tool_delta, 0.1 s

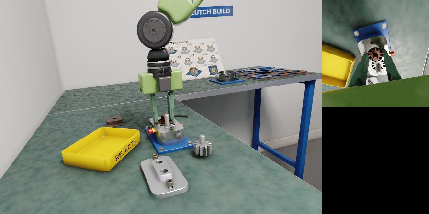R -9 214 574, 0 100 0, 96 0 28, 36. Base. Camera 260, -2 29 96, 100 8 0

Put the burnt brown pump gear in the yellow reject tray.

R500500500500500500464 B500500500
